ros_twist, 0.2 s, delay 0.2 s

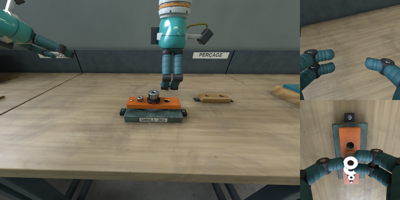R 454 -46 950, 0 0 -100, -100 0 0, 13, tips 0 -17 129, 12 15 130, -12 12 130. L 551 284 1016, 79 -21 -58, -32 -94 -9, 45, tips 0 32 129, 12 -31 130, -12 -30 130. Base. Head 0 32. Camera 198 0 1064, 85 0 -53, 0 -100 0

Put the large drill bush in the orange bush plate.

right_twist: {linear: {x: 0.000, y: -0.004, z: -0.077}, angular: {x: -0.03, y: 0.00, z: 0.00}}
right_gripper: {position: 0.000}
right_thumb: {thumb_x: 0.000, thumb_y: 0.000, thumb_z: 0.000}
right_index: {index_x: 0.000, index_y: 0.000, index_z: 0.000}
right_middle: {middle_x: 0.000, middle_y: 0.000, middle_z: 0.000}
left_twist: {linear: {x: 0.000, y: 0.000, z: 0.000}, angular: {x: 0.00, y: 0.00, z: 0.00}}
left_gripper: {position: 0.046}
left_thumb: {thumb_x: 0.000, thumb_y: 0.000, thumb_z: 0.000}
left_index: {index_x: 0.000, index_y: 0.000, index_z: 0.000}
left_middle: {middle_x: 0.000, middle_y: 0.000, middle_z: 0.000}
cmd_vel: {linear: {x: 0.000, y: 0.000}, angular: {z: 0.00}}
head: {pan: 0.00, tilt: 0.00}
